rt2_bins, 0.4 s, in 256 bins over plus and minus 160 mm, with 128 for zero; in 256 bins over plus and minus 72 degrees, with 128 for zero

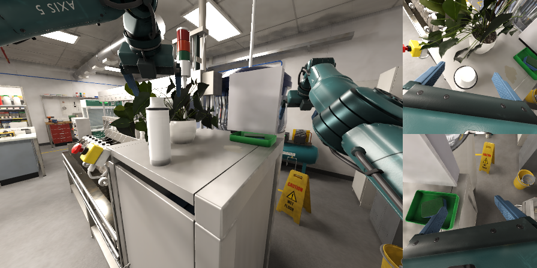R 650 -474 138, 61 -30 -74, -44 -90 1, 110. L 542 75 224, 75 1 -66, 1 -100 -1, 110. Camera 122 -10 181, 97 -10 -20, -10 -99 0

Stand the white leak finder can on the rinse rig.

0 128 128 128 128 128 128 1 132 128 87 128 128 128 0
